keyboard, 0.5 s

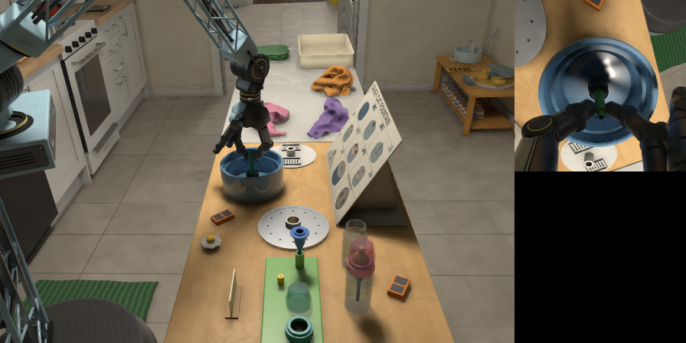R -51 684 1260, -4 100 1, -87 -4 50, 10, tips 0 -18 175, 30 107 171, 0 16 177, -30 98 176. Base. Camera 804, -2 51 86, 100 5 0

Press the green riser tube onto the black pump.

> f2 x10 thumb 0 -8 4 index 0 -1 1 middle 0 13 7
